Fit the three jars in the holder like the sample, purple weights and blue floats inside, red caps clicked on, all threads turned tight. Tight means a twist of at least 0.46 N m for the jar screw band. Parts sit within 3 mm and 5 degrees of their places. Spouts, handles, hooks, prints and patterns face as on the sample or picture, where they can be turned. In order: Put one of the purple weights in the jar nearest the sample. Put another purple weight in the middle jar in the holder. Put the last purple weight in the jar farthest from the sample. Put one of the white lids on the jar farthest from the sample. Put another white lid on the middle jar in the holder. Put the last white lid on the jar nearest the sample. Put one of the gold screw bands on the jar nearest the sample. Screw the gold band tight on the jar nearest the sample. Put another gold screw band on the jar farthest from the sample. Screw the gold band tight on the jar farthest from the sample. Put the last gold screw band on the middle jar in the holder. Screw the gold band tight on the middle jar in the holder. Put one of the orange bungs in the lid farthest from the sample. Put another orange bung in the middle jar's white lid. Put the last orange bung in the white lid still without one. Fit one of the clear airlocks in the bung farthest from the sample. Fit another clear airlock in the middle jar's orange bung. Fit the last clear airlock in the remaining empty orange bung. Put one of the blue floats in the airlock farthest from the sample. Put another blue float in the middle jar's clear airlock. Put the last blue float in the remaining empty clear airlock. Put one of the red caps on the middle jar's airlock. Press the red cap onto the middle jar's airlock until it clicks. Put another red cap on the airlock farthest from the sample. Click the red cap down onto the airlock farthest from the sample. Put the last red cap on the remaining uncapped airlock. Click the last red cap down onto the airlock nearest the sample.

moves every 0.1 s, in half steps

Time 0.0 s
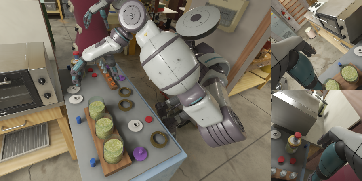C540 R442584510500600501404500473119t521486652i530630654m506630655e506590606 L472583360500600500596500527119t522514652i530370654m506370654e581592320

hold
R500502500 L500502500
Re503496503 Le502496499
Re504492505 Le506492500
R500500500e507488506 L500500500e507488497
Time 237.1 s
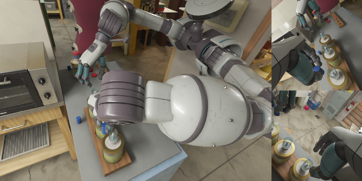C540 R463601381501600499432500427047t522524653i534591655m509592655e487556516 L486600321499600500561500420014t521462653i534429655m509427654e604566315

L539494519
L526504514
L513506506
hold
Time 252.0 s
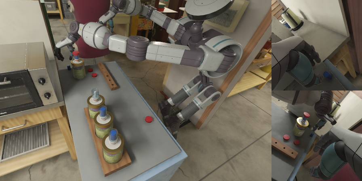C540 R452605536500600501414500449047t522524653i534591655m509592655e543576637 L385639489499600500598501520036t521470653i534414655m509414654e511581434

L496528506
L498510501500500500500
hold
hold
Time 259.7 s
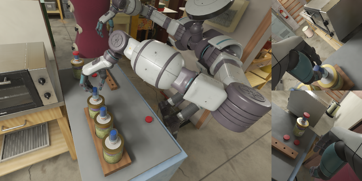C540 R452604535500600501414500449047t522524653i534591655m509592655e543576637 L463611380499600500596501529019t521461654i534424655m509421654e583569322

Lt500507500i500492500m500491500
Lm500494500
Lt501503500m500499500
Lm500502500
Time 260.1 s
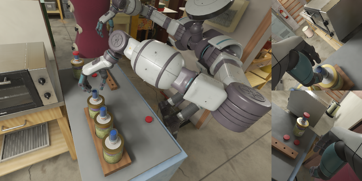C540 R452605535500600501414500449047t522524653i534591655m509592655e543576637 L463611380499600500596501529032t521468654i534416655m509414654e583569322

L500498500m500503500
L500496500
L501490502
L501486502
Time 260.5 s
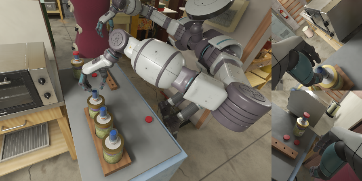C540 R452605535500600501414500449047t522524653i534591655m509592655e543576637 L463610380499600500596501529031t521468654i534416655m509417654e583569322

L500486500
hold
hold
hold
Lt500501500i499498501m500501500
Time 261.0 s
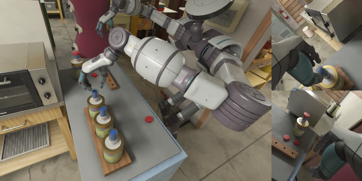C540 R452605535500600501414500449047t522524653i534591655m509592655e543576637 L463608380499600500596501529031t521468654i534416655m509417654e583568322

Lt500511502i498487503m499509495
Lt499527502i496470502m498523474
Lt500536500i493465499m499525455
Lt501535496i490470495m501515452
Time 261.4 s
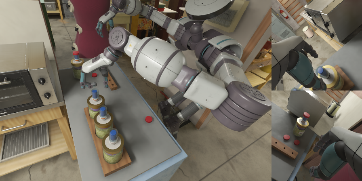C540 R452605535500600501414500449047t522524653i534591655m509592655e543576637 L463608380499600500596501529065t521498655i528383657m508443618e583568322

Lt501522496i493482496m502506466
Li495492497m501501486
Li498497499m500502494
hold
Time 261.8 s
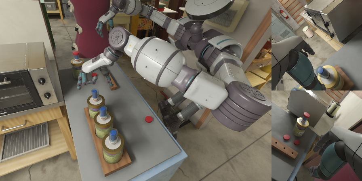C540 R452605535500600501414500449047t522524653i534591655m509592655e543576637 L463608380499600500596501529085t522514652i522371653m509445595e583568322

hold
Lm500500499
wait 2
L500480504t500498501i500509502
L495464515500502500500t500494501i500512502
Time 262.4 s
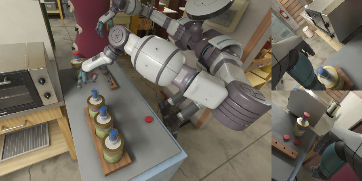C540 R452605535500600501414500449047t522524653i534591655m509592655e543576637 L463606381499600500596501529082t522513652i522376654m508446593e583568322

L486468542500506500500t500491501i500514501
L477484569500510500500t500489501i500512500e454482526
L469498589500514500500t500489501i500511500e446484531
L467502600500516500500i500510498e434490540
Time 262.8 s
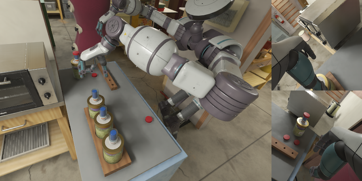C540 R452604535500600501414500449047t522524653i534591655m509592655e543576637 L458602393499600500598501522062t522501655i522390654m508446593e574564327

L466504603500516500500t499496498i500510492e433494542
L466504603500516500500t499494499i500507491e432492547
L466504603500516500500t500491500i501505492e435494548
L466504603501516502500t500491498i501504492e434496553
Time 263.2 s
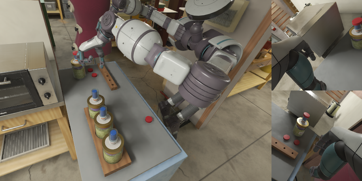C540 R452604535500600501414500449047t522524653i534591655m509592655e543576637 L450603419500600499600500508047t521492653i522402644m508446593e559563338

L466504603501516502500t501490492i501504493e439496553
L466504603503516501500t502489484i501502495e438498557
L465504601503516501500t500496493e441502559
L466504603501516502500t500497494e442502562
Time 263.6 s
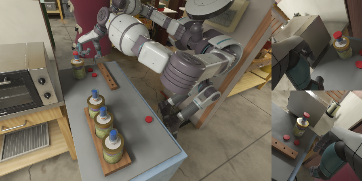C540 R452604535500600501414500449047t522524653i534591655m509592655e543576637 L443604438500600500600500498034t523480641i524406638m508446593e545562350

L468508602500516500500t500499500i500501500e444502566
L466502603500516500500t500496499i500504500m500500498e447496569
L466502603501516502500t501499497i500501500m501500500e448498573
L468506602501516502500t501499496i500499500m500500501e451504574
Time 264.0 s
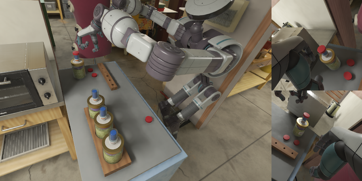C540 R452604535500600501414500449047t522524653i534591655m509592655e543576637 L436605461500600500599500486031t523478640i524408638m508446592e533561366

L469516599501516502500m500500501e453516573
L468522596503516501500e458514571
L473554574503512501500
L481584552501508502500
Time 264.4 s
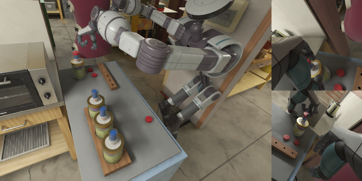C540 R452604536500600501414500449047t522524653i534591655m509592655e543576637 L429611481500600500597500475032t524478637i524406638m508446593e523565381

L486602537501506502500
L489604534501506502500e483556523
L490604530e487550522
L490602530500504500500e491550521
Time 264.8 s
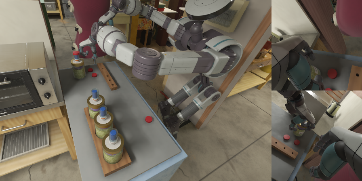C540 R452604535500600501414500449047t522524653i534591655m509592655e543576637 L426636489500600500596500471032t524478637i524406638m508446593e519577387

L492592524e491550521
L496588517501502502500e494550513
L497570508501502502500e500540504
L499552503e501528502
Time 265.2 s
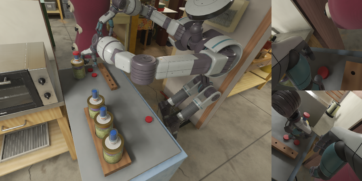C540 R452604535500600501414500449047t522524653i534591655m509592655e543576637 L425653492500600500595500469032t524478637i524406638m508446593e518587391

L500526500
hold
hold
hold
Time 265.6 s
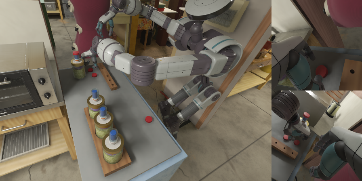C540 R452604536500600501414500449047t522524653i534591655m509592655e543576637 L425655492500600500595500469032t524478637i524406638m508446593e518589391

L502516499
L502532499502500499500
L502542499
L500540500
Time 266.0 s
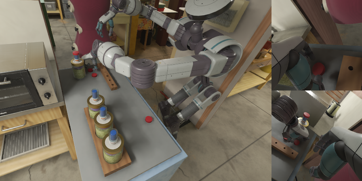C540 R452605535500600501414500449047t522524653i534591655m509592655e543576637 L425661492500600501595500469032t524478637i524406638m508446593e518593391

L500534500
L500524500e501508502
L502516499
L500516500
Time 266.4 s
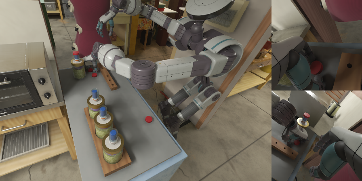C540 R453604535500600501414500449047t522524653i534591655m509592655e543576637 L425664492499600501595501469032t523478636i524405638m508446593e518594391

Li500500501
hold
Lt501499498i501502498
L499510498t501495497i501505498
L499504498
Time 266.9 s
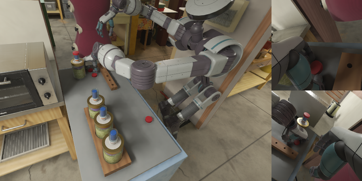C540 R452604535500600501414500449047t522524653i534591655m509592655e543576637 L425665492499600501595501469032t524478635i524406637m508446593e518595391

Li501506499
Lt500498499
Li501505500
L502498499t500497500i501505500
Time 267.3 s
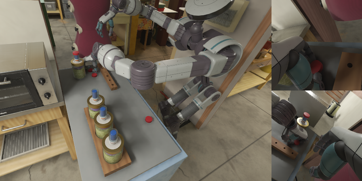C540 R452604535500600501414500449047t522524653i534591655m509592655e543576637 L425665492500600501595501469023t524473633i525412635m508446593e518595391

Li500502500
Lt500499500i500501499m500500499
Lt500497499i500502499m500501496
hold
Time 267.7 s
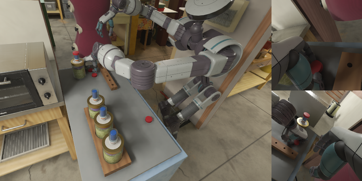C540 R452604535500600501414500449047t522524653i534591655m509592655e543576637 L425665492500600501595500469022t524472633i525414635m508446593e518595391

Lt500496499i500504499m500500496
Lm500500496
Lm500500496
Lm500500496
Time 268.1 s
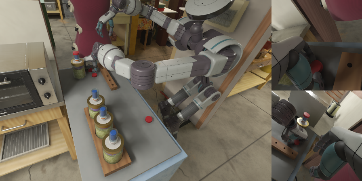C540 R452604535500600501414500449047t522524653i534591655m509592655e543576637 L425665492500600501595500469021t524471633i525414635m508446586e518594391

L500498500
L500486500m500500497
L500470500
L500448500m500499497e499468496
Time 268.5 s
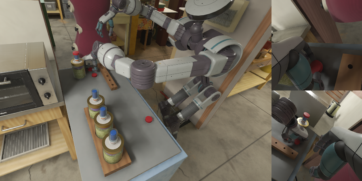C540 R452605535500600501414500449047t522524653i534591655m509592655e543576637 L425662492500600501595500469020t524471633i525414635m509446583e518593390

L500432500e499458496
L502414493e501452491
L505402485e506446483
L509394478e512444474
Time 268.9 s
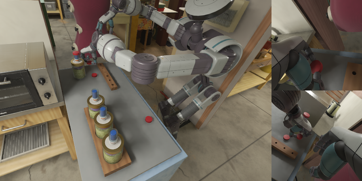C540 R452605536500600501414500449047t522524653i534591655m509592655e543576637 L426644491500600501595501469021t524471633i525414635m508445581e519583388

L512394470e512446474
L514396463e519446465
L517402453e523448459
L521412441
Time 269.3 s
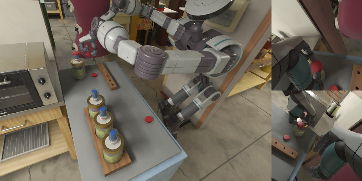C540 R452604536500600501414500449047t522524653i534591655m509592655e543576637 L429621483499600501595501469021t524471633i525414635m508445581e523571381

L526432428
L531458411e542482429
L535486399e552494416
L537498394e556506415
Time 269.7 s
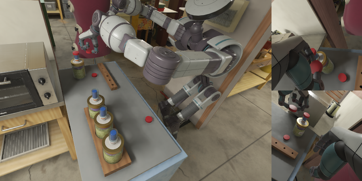C540 R452604536500600501414500449047t522524653i534591655m509592655e543576637 L436611464499600501595501469021t524471633i525414635m508445581e532567365

L537498394e559510418
L537498394e564506420
L535496395e566502426
L537500394
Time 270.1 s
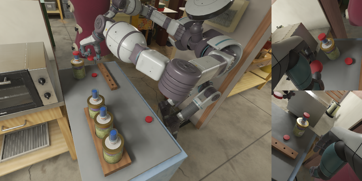C540 R452604535500600501414500449047t522524653i534591655m509592655e543576637 L444611441499600501595501469021t524471633i525414635m508445581e546569347

L537498394
L538500396e569508440
L536498397e572506443
L538496396e574510447
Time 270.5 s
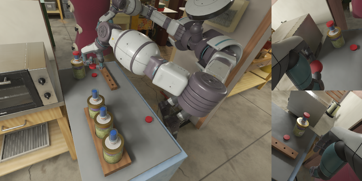C540 R452605535500600501414500449047t522524653i534591655m509592655e543577637 L452610419499600501595501469021t524471633i525414635m508445581e562571334

L538496396e575508450
L537498394e577506454
L537498394
L538498396
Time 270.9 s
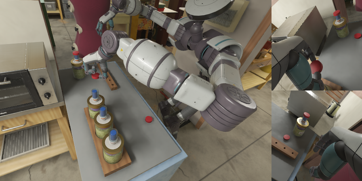C540 R452605535500600501414500449047t522524653i534591655m509592655e543577637 L461610396499600501595501469021t524471633i525414635m508445581e579573323

L536496397
L535498395e572508471
L536496397e569500474
Re499496498 L537496399
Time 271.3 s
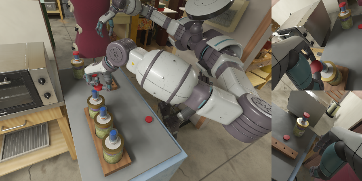C540 R452604535500600501414500449047t522524653i534591655m509592655e543577637 L469609373499600501595501469021t524471633i525414635m508445581e595575317

L534498404
R500496500500500500500 L529496418
L524508433
L515504454
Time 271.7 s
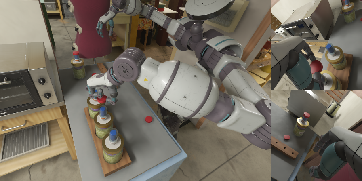C540 R452604535500600501414500449047t522524653i534591655m509592655e543576637 L475609357499600501595501469021t524471633i525414635m508445581e606577314

L510506469
L505506485
hold
hold
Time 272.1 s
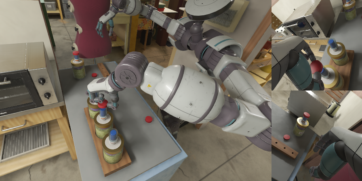C540 R452604536500600501414500449047t522524653i534591655m509592655e543576637 L477610351500600501595501469021t524471633i525414635m508445581e608578313

L499510503500498500500
L499520503501498502500
L500526500
L499526498501500502500
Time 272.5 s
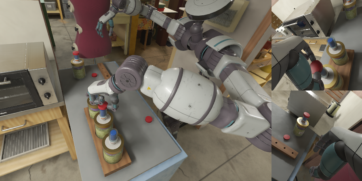C540 R452605536500600501414500449047t522524653i534591655m509592655e543576637 L477613351499600501595501470021t524471633i525414635m508445581e609579313

L498524501
L501518502
L501508502
hold
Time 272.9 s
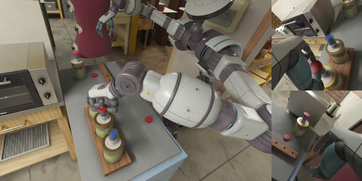C540 R452605536500600501414500449047t522524653i534591655m509592655e543576637 L477617351498600501595502470021t524471633i525414635m508445581e610580313

hold
Lt500498499i501503499
Lt500499500i500501500
Lt500501500i500499500
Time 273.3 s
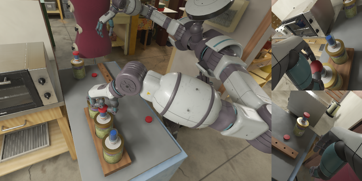C540 R452605536500600501414500449047t522524653i534591655m509592655e543576637 L477617351498600501595502470021t524471633i525413635m508445581e610580313

hold
Lt500501500i500499500
Lt500502500
Lt500504500i500497500
Lt500504500i499496500
